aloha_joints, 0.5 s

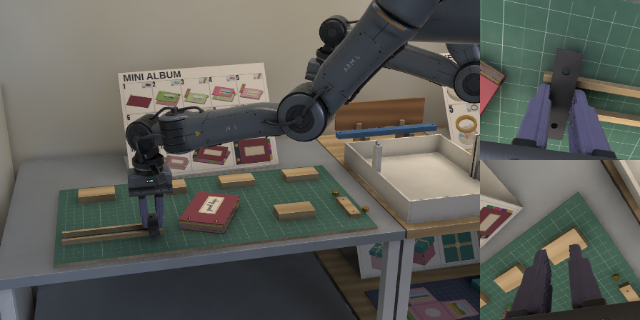R joints -30 -5 5 142 -2 -101 -95, 278 -261 191, 17 0 -99, -99 0 -17, 22. L joints 31 -4 -6 50 0 -81 -56, 589 173 36, 0 0 -100, 89 45 0, 23. Torso joints 662. Base. Camera 80 1380 702, 23 -90 -37, -97 -24 -1
[0.540, -0.070, -0.111, 0.872, 0.007, -1.416, -0.978, 0.25, -0.531, -0.088, 0.090, 2.470, -0.041, -1.762, -1.651, 0.23, 0.662, 0.000, 0.000, 0.000]

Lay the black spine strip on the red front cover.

[0.388, -0.072, -0.175, 1.183, 0.188, -1.573, -0.755, 0.19, -0.532, -0.088, 0.090, 2.471, -0.041, -1.762, -1.651, 0.23, 0.662, 0.000, 0.000, 0.000]
